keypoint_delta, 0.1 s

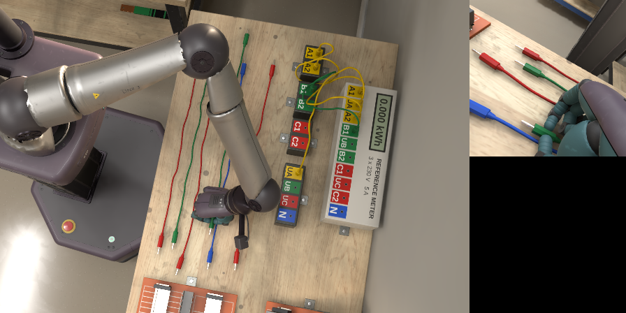R -80 1437 130, -3 98 -21, -98 1 18, 1, tips 18 32 106, 19 53 108, 7 43 72, -10 40 64, -21 39 58. Base. Camera 1435, -1 98 20, 100 2 0

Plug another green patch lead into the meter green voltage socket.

R499496499495499502504499500t503527483i506475478m500500497r500500497l501500499 B500500500
